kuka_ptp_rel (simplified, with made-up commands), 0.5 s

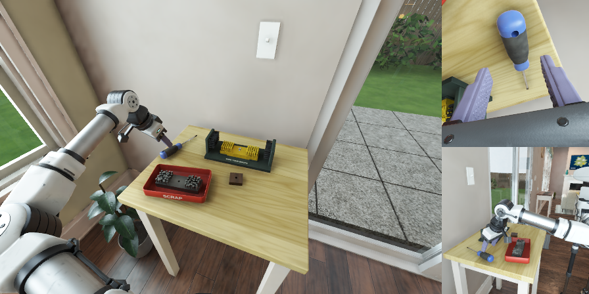R joints -55 92 77 84 81 79 20, 859 57 82, 28 -33 -90, 77 64 0, 55. Torso joints 500. Base. Head -14 38. Camera 253 -21 504, 76 -19 -62, -25 -97 0

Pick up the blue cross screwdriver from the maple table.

PTP_REL {A1 0.87, A2 -2.12, A3 1.71, A4 -0.99, A5 1.41, A6 -1.66, A7 1.97}
